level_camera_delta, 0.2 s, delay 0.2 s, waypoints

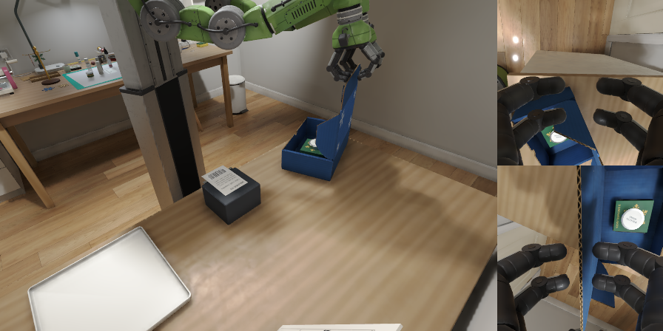R 280 278 760, 21 97 -11, -86 23 45, 23, tips 18 -20 130, 18 20 131, -18 20 131, -18 -19 131. L 375 324 947, 24 96 -12, 68 -25 -69, 28, tips 19 22 131, 18 -22 131, -18 -22 131, -18 22 131. Base. Camera 554, -3 59 81, 100 6 0

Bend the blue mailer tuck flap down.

R500505500499499500496t500503500i500497500m500497500r500503500 L500500500499498500501t500500500i500501500m500500500r500500500 B500500500
